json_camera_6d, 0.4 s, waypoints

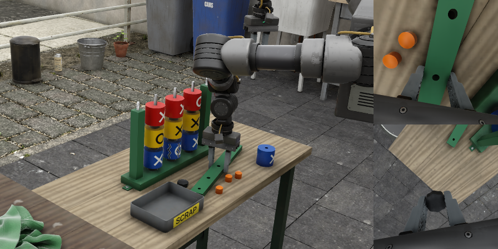R 247 -254 1833, -6 92 38, -94 8 -34, 29. L 102 133 1691, -6 92 39, -92 -20 34, 40. Base. Camera 783, 6 -92 -38
{"right": {"position": [0.247, -0.254, 1.833], "rotation": [0.348, 0.381, -0.856, -0.935, 0.080, -0.345], "gripper": 0.029}, "left": {"position": [0.102, 0.133, 1.691], "rotation": [-0.394, 0.333, -0.857, -0.917, -0.204, 0.342], "gripper": 0.040}, "base": [0.000, 0.000, 0.000]}

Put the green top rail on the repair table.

{"right": {"position": [0.247, -0.254, 1.833], "rotation": [0.348, 0.382, -0.856, -0.935, 0.080, -0.345], "gripper": 0.018}, "left": {"position": [0.101, 0.134, 1.692], "rotation": [-0.386, 0.334, -0.860, -0.920, -0.202, 0.334], "gripper": 0.062}, "base": [0.000, 0.000, 0.000]}
